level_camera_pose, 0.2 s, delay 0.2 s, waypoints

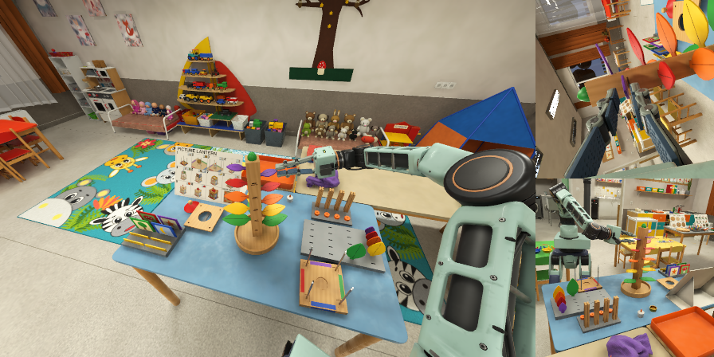R 51 394 518, -97 22 1, 22 97 2, 20. Base. Camera 793, 0 64 77, 100 0 0
R513599379403522501522597502020 B500500500

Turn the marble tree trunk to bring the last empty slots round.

R516595382408538508537592485020 B500501500
